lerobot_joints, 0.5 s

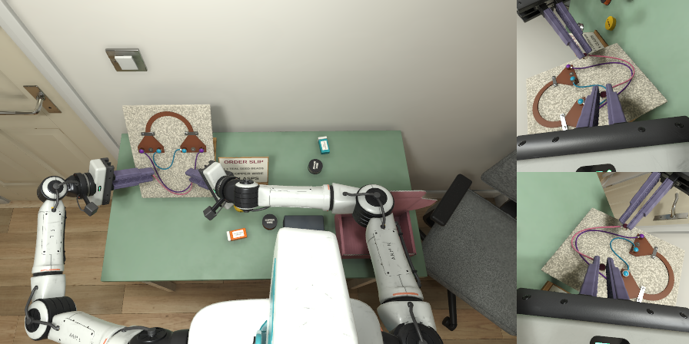R joints 77 2 -92 86 -138 45 -29, 520 226 148, 47 63 -62, 54 35 77, 14. L joints 26 61 -16 77 -66 75 -142, 526 356 149, 36 -74 -56, -53 33 -78, 14. Torso joints 397. Base. Camera 106 46 1165, 38 -1 -92, -3 -100 0
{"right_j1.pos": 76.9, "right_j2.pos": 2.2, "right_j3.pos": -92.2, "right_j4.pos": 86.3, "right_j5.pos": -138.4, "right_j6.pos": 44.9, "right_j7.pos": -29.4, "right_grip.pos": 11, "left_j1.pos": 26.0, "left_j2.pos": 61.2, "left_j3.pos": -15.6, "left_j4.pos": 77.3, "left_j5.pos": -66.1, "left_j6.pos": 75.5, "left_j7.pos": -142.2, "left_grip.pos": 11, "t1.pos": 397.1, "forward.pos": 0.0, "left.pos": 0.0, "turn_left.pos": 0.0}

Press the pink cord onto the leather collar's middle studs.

{"right_j1.pos": 79.5, "right_j2.pos": 1.4, "right_j3.pos": -91.3, "right_j4.pos": 81.7, "right_j5.pos": -132.5, "right_j6.pos": 43.4, "right_j7.pos": -34.0, "right_grip.pos": 0, "left_j1.pos": 34.7, "left_j2.pos": 58.2, "left_j3.pos": -18.9, "left_j4.pos": 72.4, "left_j5.pos": -69.0, "left_j6.pos": 78.8, "left_j7.pos": -140.6, "left_grip.pos": 0, "t1.pos": 397.1, "forward.pos": -0.1, "left.pos": 0.0, "turn_left.pos": 0.0}
